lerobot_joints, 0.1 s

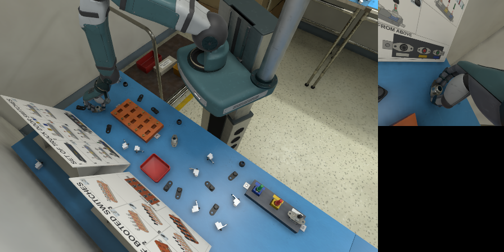R joints 31 59 116 -32 0, 489 -241 22, 0 0 -100, 86 -52 0, 34, tips 15 22 124, 24 71 125, 6 72 125. Torso joints 857. Base. Camera 420 512 870, -27 -46 -85, -88 47 2
{"j1.pos": 31.0, "j2.pos": 59.5, "j3.pos": 115.7, "j4.pos": -32.3, "j5.pos": 0.2, "grip.pos": 36, "thumb_x.pos": 14.6, "thumb_y.pos": 22.2, "thumb_z.pos": 124.1, "index_x.pos": 24.2, "index_y.pos": 71.3, "index_z.pos": 125.0, "middle_x.pos": 6.3, "middle_y.pos": 71.7, "middle_z.pos": 125.2, "t1.pos": 856.8, "forward.pos": 0.0, "left.pos": 0.0, "turn_left.pos": 0.0}

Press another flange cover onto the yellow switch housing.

{"j1.pos": 31.1, "j2.pos": 59.4, "j3.pos": 115.8, "j4.pos": -32.2, "j5.pos": 0.2, "grip.pos": 27, "thumb_x.pos": 15.6, "thumb_y.pos": 27.2, "thumb_z.pos": 124.1, "index_x.pos": 24.2, "index_y.pos": 67.3, "index_z.pos": 125.0, "middle_x.pos": 6.3, "middle_y.pos": 66.7, "middle_z.pos": 125.2, "t1.pos": 856.8, "forward.pos": 0.0, "left.pos": 0.0, "turn_left.pos": 0.0}
